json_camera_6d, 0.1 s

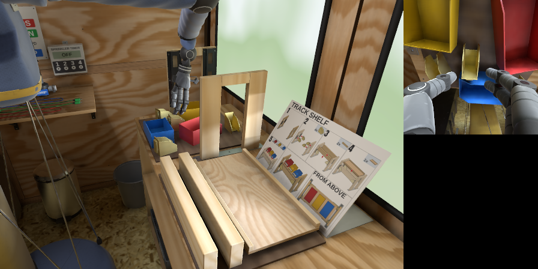R -126 -136 1363, -25 89 37, 38 44 -81, 63, tips 0 -43 177, 15 42 178, -15 42 178. Base. Camera 661, 0 -88 -48
{"arm": {"position": [-0.126, -0.136, 1.363], "rotation": [0.891, 0.059, 0.449, 0.380, 0.443, -0.812], "gripper": 0.063, "thumb": [0.000, -0.043, 0.177], "index": [0.015, 0.042, 0.178], "middle": [-0.015, 0.042, 0.178]}, "base": [0.000, 0.000, 0.000]}

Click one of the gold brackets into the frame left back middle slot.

{"arm": {"position": [-0.126, -0.135, 1.364], "rotation": [0.891, 0.059, 0.449, 0.380, 0.444, -0.812], "gripper": 0.063, "thumb": [0.000, -0.043, 0.176], "index": [0.015, 0.042, 0.178], "middle": [-0.015, 0.042, 0.178]}, "base": [0.000, 0.000, 0.000]}
